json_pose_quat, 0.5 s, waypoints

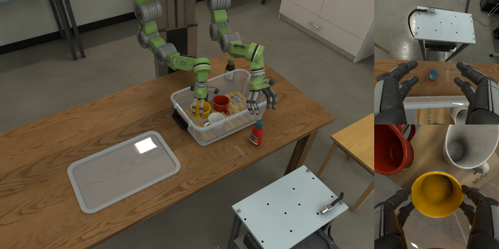R 503 -57 855, 0 0 -100, 83 -56 0, 94, tips 19 -56 147, 18 54 147, -18 54 147, -18 -55 147. L 742 152 987, 56 1 -83, 18 -98 12, 77, tips 18 47 146, 18 -46 147, -18 -47 147, -18 47 147. Base. Camera 1581 -501 1939, -65 22 -72, 33 94 0
{"right": {"position": [0.503, -0.057, 0.855], "rotation": [0.001, -0.884, -0.467, 0.001], "gripper": 0.094, "thumb": [0.019, -0.056, 0.147], "index": [0.018, 0.054, 0.147], "middle": [-0.018, 0.054, 0.147], "ring": [-0.018, -0.055, 0.147]}, "left": {"position": [0.742, 0.152, 0.987], "rotation": [0.029, 0.949, 0.106, 0.294], "gripper": 0.077, "thumb": [0.018, 0.047, 0.146], "index": [0.018, -0.046, 0.147], "middle": [-0.018, -0.047, 0.147], "ring": [-0.018, 0.047, 0.147]}, "base": [0.000, 0.000, 0.000]}

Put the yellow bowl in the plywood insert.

{"right": {"position": [0.502, -0.057, 0.847], "rotation": [0.001, -0.884, -0.467, 0.000], "gripper": 0.079, "thumb": [0.018, -0.044, 0.147], "index": [0.019, 0.036, 0.148], "middle": [-0.017, 0.036, 0.148], "ring": [-0.017, -0.036, 0.148]}, "left": {"gripper": 0.078, "index": [0.018, -0.047, 0.147]}}
